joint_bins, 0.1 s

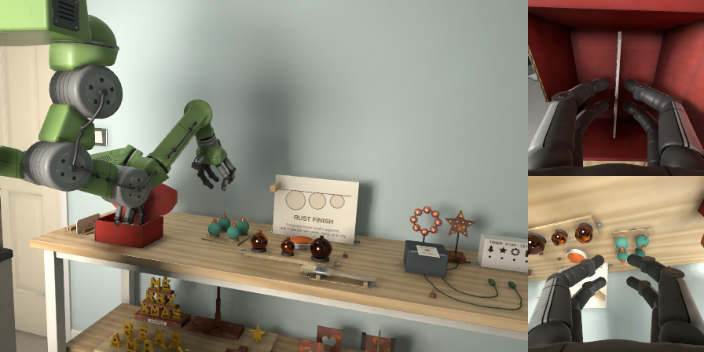R joints 18 -23 79 77 138 129 37, 531 -328 247, 49 -8 -87, 17 99 0, 31, tips 18 -24 146, 18 24 147, -18 24 147, -18 -23 147. L joints -21 8 54 37 138 122 -20, 546 20 47, 0 0 -100, 100 1 0, 21, tips 18 19 146, 18 -19 147, -18 -19 147, -18 18 147. Torso joints 738. Base. Camera -642 -819 477, 95 28 -16, 29 -96 5

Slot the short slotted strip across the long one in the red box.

128 128 128 128 128 128 128 64 128 128 128 128 128 128 128 128 128 128 128 128 128 128 130 128 127 130 127 44 128 128 128 128 128 128 128 128 128 128 128 128 128 128 128 128
